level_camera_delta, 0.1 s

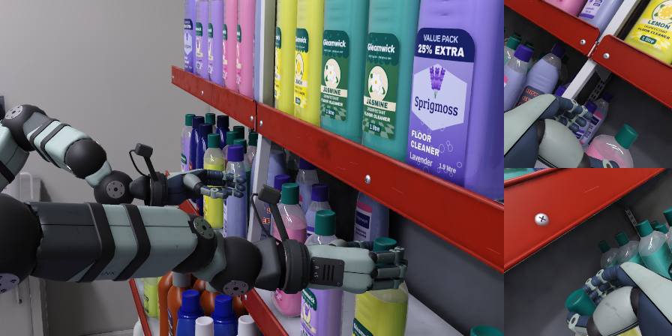R 171 295 764, 68 9 73, 73 0 -68, 27, tips 14 22 103, 17 61 105, 4 62 104, -10 65 103. L -33 295 1058, 92 9 -37, -38 4 -92, 60, tips 13 -3 104, 18 -75 106, 3 -75 105, -11 -76 102. Camera 513, 0 24 97, 100 -1 0

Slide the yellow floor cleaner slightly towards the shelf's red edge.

R500500499500500500484t502523492i500484496m500493499r500494498 L500500499500500500499t500499500i500500500m500500500r500500500
